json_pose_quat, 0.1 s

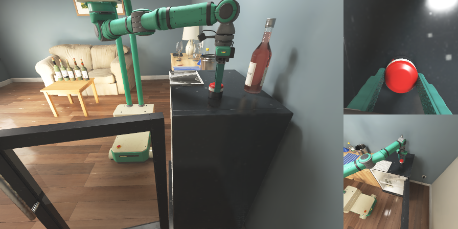R 594 616 1046, 1 0 -100, -97 23 0, 61. Camera 1239 405 1298, -86 1 -52, 2 100 -1
{"arm": {"position": [0.594, 0.616, 1.046], "rotation": [0.003, -0.619, 0.785, -0.001], "gripper": 0.061}}

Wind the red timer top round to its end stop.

{"arm": {"position": [0.592, 0.616, 1.046], "rotation": [0.003, -0.617, 0.787, -0.001], "gripper": 0.080}}
